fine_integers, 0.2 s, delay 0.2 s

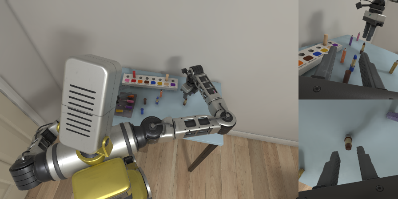R 277 -548 101, 0 0 -100, 32 -95 0, 30. L 393 -223 149, -2 -100 0, -100 2 1, 40. Base. Camera -216 -89 999, 50 -22 -84, -35 -94 3
27700,-54760,10086,30988,5036,23,3036,39298,-22326,14924,11975,-12128,11918,3978,0,0,0

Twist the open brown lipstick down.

27717,-54842,5848,30989,5011,-20,3037,39303,-22329,14923,11975,-12129,11918,3978,4,-5,-4
